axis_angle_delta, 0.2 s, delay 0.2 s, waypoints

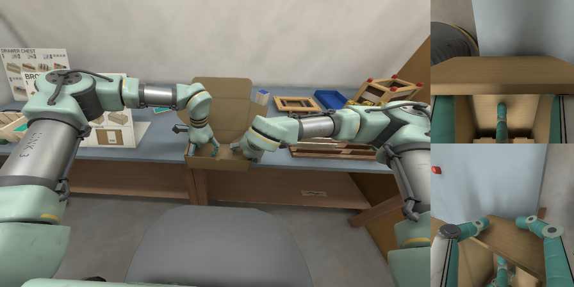R 501 -107 45, 56 -2 -83, -71 52 -48, 64, tips 0 -32 147, 29 17 147, -46 27 146. L 498 78 18, 0 -1 -100, 88 47 -1, 71, tips 0 44 147, 38 -22 147, -37 -22 147. Base. Head 3 45. Camera 105 4 465, 71 4 -71, 5 -100 0

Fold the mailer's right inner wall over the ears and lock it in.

right position: 2.0 0.1 -1.0; rotation: -0.27 -0.96 0.06 2.1; gripper: 4.3; thumb: 0.0 0.6 -0.2; index: -0.8 -0.4 -0.2; middle: 1.4 -0.8 -0.1
left position: 0.0 0.0 -0.6; rotation: 0.98 -0.13 0.13 0.6; gripper: 7.0; thumb: 0.0 0.0 0.1; index: -0.1 -0.2 0.1; middle: 0.1 0.0 0.0
base: 0.0 0.0 -0.1
head: -0.1 0.0
